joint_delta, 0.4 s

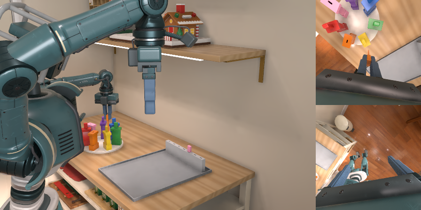R joints -16 145 44 78 -39 110 -153, 388 -284 540, 0 0 -100, 0 -100 0, 110. L joints 92 127 -85 107 -89 96 57, 155 609 204, 0 0 -100, 97 -24 0, 11. Torso joints 468. Base. Camera 402 -987 737, 0 96 -28, 100 -1 -1

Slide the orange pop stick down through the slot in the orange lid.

R499499500503499497501500 L507597489454486497265489 T502 B500500500
